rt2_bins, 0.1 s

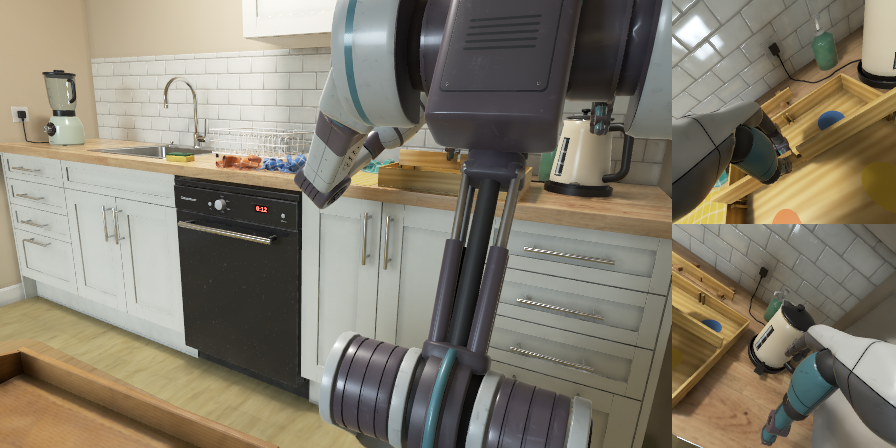R 681 -131 1104, 0 0 -100, 100 0 0, 119, tips 21 -14 152, 30 130 154, 6 130 155. L 758 247 1008, 0 0 -100, -100 1 0, 2, tips 22 -46 153, 30 -68 154, 7 -69 154. Base. Camera -601 -84 1128, 85 46 -25, 48 -88 3

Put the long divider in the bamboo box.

0 128 128 128 128 128 128 0 128 128 128 128 128 128 128 128 128 128 128 127 128 128 128 255 128 128 128 128 128 128 128 128 128 128 128 128
